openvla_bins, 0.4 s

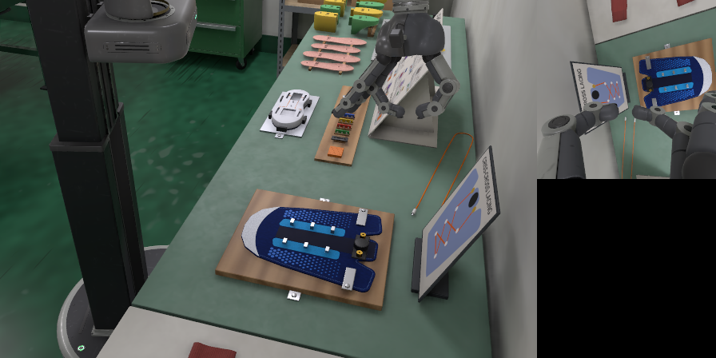R 250 -112 948, 6 96 26, -86 -9 51, 19, tips 0 -24 158, 30 123 159, 0 19 160, -30 123 159. Base. Camera 1566, 2 -82 -57

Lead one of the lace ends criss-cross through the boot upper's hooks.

158 88 186 130 133 148 27 128 130 128 128 129 127 128 131 130 128 129 127 128 128 128
